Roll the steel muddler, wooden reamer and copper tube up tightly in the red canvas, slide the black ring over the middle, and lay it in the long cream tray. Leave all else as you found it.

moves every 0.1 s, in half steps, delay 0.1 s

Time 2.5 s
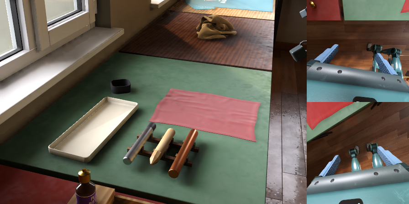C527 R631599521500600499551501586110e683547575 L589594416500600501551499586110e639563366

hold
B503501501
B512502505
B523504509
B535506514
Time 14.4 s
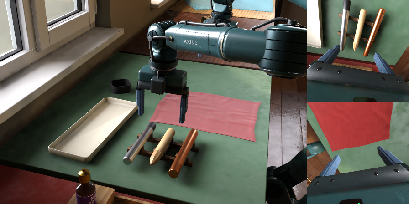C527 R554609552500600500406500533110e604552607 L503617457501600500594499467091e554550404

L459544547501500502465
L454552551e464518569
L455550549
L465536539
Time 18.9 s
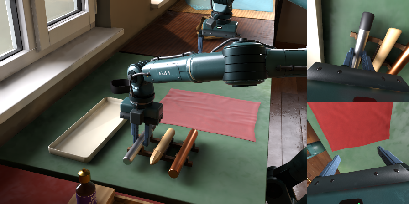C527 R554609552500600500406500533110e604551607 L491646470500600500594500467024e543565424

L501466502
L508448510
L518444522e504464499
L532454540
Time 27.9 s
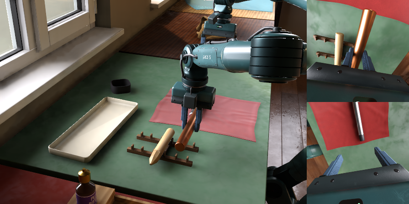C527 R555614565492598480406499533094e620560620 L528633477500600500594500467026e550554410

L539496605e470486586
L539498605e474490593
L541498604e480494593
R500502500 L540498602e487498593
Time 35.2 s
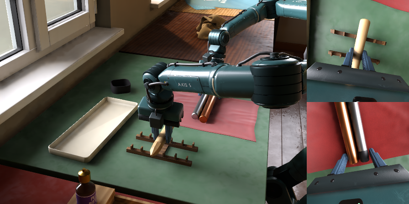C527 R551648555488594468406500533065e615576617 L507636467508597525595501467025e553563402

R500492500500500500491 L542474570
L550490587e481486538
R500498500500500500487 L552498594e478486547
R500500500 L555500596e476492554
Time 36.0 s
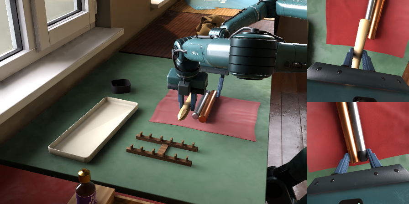C527 R551647555488594468406500533052e615576617 L529632505508597524594500467025e544558423

L555500596e487494580
L552504594
L550510593
L544520587
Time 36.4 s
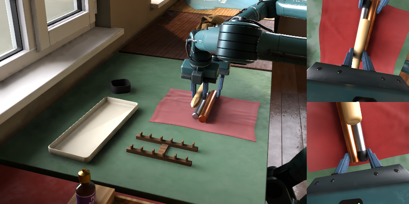C527 R551647555488594468406500533052e615576617 L540633526509597524594500467025e542558441

L533528575e502514577
L521534552
L511534528
L504526511
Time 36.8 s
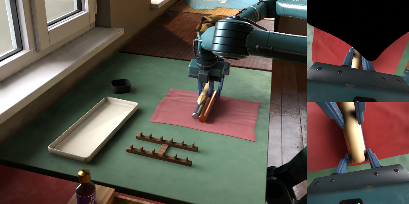C527 R551647555488594468406500533052e615576617 L545640537509597524594500467025e542562454

L499516504500498500515
hold
hold
hold
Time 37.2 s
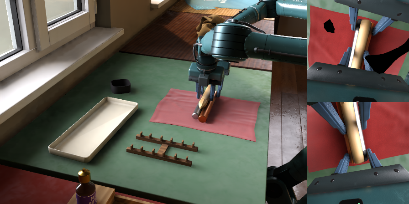C527 R551647555488594468406500533052e615576617 L545642538509597524595500468039e543563455

hold
hold
R500498500500500500515 L499488498
R500496500 L496474495
R501484502 L482464489498500501497
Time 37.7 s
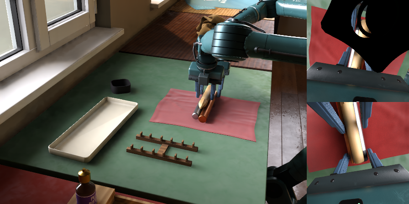C527 R551646555488594468406500533064e615576617 L545639538508597525595500468040e542562454

R502472506500500500497 L465464484494500502496
R497454509 L442476479491500503500
R489444510504500499488 L427494476488500502500e501500508
R470454510509498497500 L416504475486500503500e502504518
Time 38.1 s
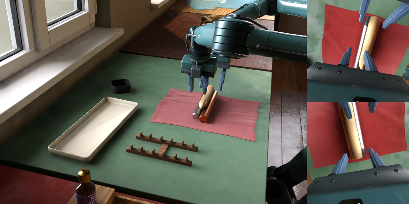C527 R550637556488594469406499533053e616572618 L533635533507598518595499468036e542560453

R450472508513498494491 L411506475484502503496e503512522
R429490507516500492500 L411508473484502503500e504512530
R415504505520500491491 L413510472484500503500
R411510504522500491500 L416508475487500504500
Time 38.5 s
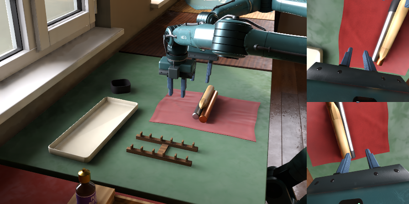C527 R536634558494598479405501532036e603569608 L514636528505600507594497467032e543562459

R411510504522500491496 L421508478487500504500
R413510506521500493500 L439504482491500503500
R420510506519500494500e433500400 L460504488492500503500
R440506503515500495500 L481502494
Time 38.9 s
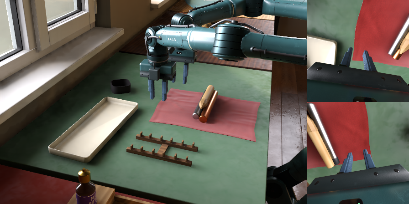C527 R518636559501600494406503533032e587570588 L501637523504600499594496467032e545567467

R458502501512500498500
R480504503
hold
R499500503500500500500
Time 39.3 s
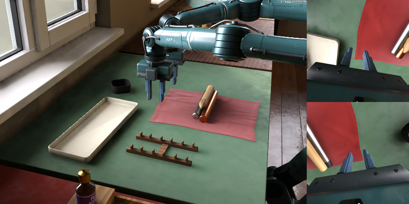C527 R513637559503600499406503533032e583570580 L501638523503600499594497467032e546567467

hold
hold
hold
hold
R500512500 L500512500
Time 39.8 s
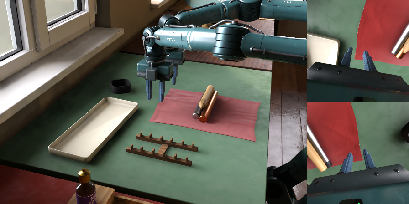C527 R513637559503600499406503533032e583570579 L501637523503600499594497467032e546567467

R500526500 L500526500
R497540499 L500540500
R497548499 L502546499
R498544501 L503544501
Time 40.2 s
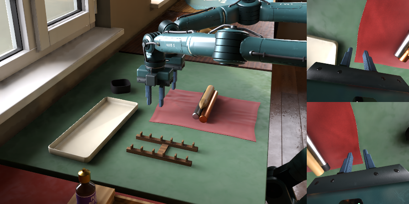C527 R513644559503600499406503533032e582575578 L501645523503600499594497467032e546572468

R500534500 L501534502
R500522500 L500522500
R502512499500500500493 L501512497500500500493
R504504499 L503506497
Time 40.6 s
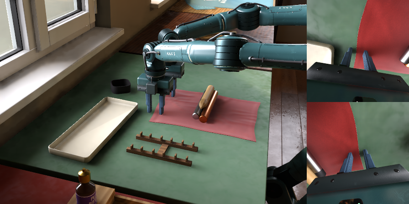C527 R513649559503600499406503533028e582578576 L501650523503600499594497467030e547575469

R508504499500500500487 L509506495500500500484
R512504498 L509506495
R512504498500500500492 L509506495500500500492
R511504496500500500493 L511506494500498500493e494488487
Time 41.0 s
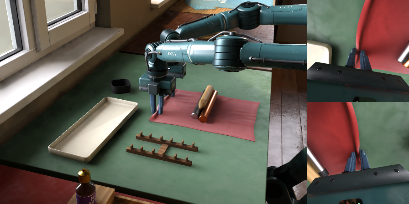C527 R515649558503600498405503532006e583577579 L503650523503600499594497467007e545574466

R509506497 L509506495
R508506497500500500495 L508506497500500500495
hold
hold
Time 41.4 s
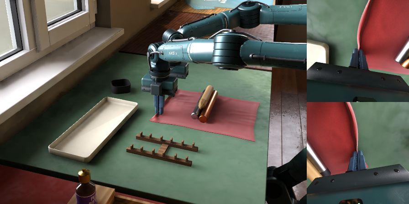C527 R516649558502600499406502533003e584577582 L504650522502600500595498468002e545572465

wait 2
R503498501500500500500e501490504 L503498497
R506486500501500502500 L505488496499500503500
R513464496502500506500 L511466494500500506500
R523446492503500509500 L520446491503500509500
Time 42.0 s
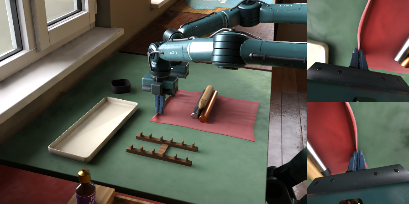C527 R517647557501600499405501533003e585574585 L505648522501600499595499468002e544569462

R537430490504500511500 L535432486504500513500
R552424485507500515500e533442554 L549426482505500515500
R567430480508500516500e542438556 L562430477506500517500
R578442474506500519500e542448549 L573442472507500521500
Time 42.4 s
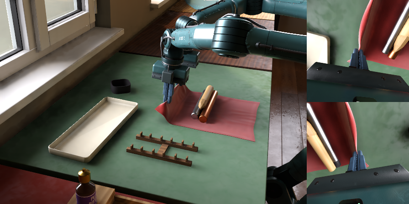C527 R526632554490599503406490532003e592562596 L514633519491600503594510468002e543554448

R585460472508500523500e542456543 L582462468508500525500
R592476472508500525500 L588478467508500525500
R590498472509500527500 L584500468507500527500
R584518474511502528500 L577518470508498529500
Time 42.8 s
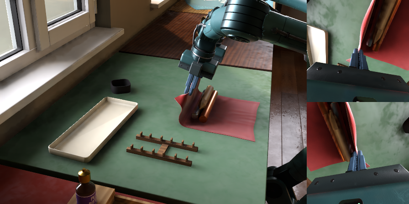C527 R544624548473596508409471531003e600555605 L532626513473596510591529469002e546543438

R571536479511502528500 L563536475508498531500
R558546483511500528500 L550546479508500531500
R537552490511500528500 L531550485509500528500
R520556496511502528500 L516552491509500527500
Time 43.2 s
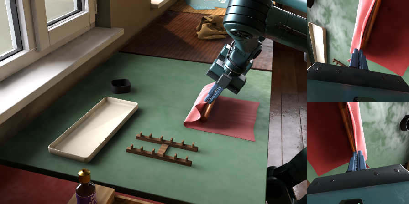C527 R558632543453587515418451528003e598560603 L545633508453587517582549471002e545546443

R504554501508502525500 L501550496508498525500e492546545
R497546503508500523500 L494544500506498523500e492546540
R494534506508500516500 L491532503504500518500e492542521
R493522504506500511518 L490520501502500512518e494536506
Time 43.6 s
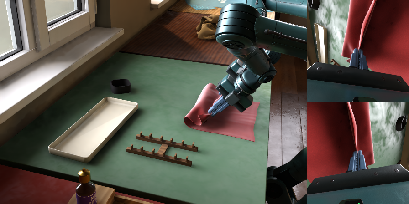C527 R559642543439576520428435525003e595569600 L546642508440577522573564475002e543555449

R495512504 L491510499
hold
L498502501501500502500
hold
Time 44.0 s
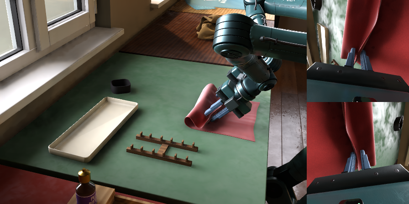C527 R558644543436574521430433524021e594570599 L545644508437574522570567476020e542558449

hold
hold
hold
R506500498 L506502498
R511500496499500498503 L511502496499498498503
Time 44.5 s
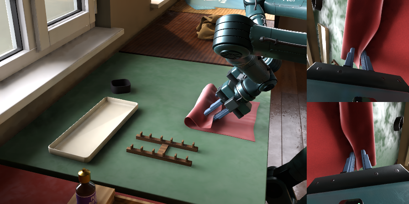C527 R558644543436574522430433524021e594570599 L545644508437574522570567476020e542558449

R521498493498500494500 L521498493498500494500
R527494491496500489504 L528494491496500489500
R530486490494500481500 L532486487492500482500
R532480489491500473500 L534482487489500474503
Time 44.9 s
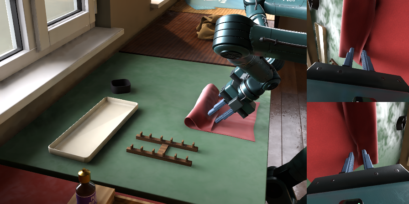C527 R563643542441578520426438525025e595569600 L550644506441578521574562475023e542556448

R534478489490500470500 L536480488490500470500
R536480488489500468503e512466511 L538482487489500468500
R542484486489500468500 L544486485489500468500e506472481
R547488484489500468500 L549490482489500468504
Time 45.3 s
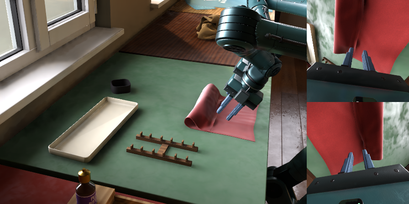C527 R570639539460591513414458529028e597563603 L558639504460591514586542471026e543550443

R551494483490500470500 L551494483489500468500
R553496480490500470503 L553498482489500468500
R553498482490500470500 L553498482488500470500
R549496484491502472500 L549496484489500472500
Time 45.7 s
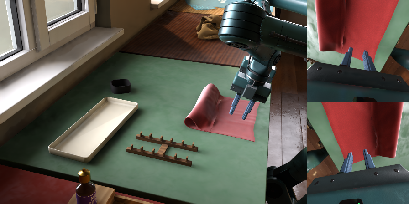C527 R581637535482598506407481532031e599562604 L569638500482598507593519468030e544549440

R538498487492500477500 L536496488492500477500
R525498492495500485500 L524498490495500485500
R511500496
R504500499499500498500 L504500499499500498500
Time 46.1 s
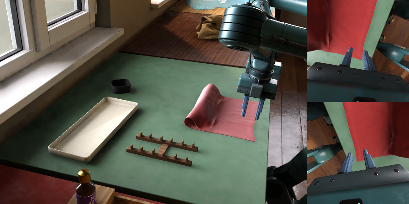C527 R588637533496600501406496533031e599563605 L576637497496600501594504467030e543550439

hold
hold
R498512501 L502514499
R500526500 L506528498e499510515
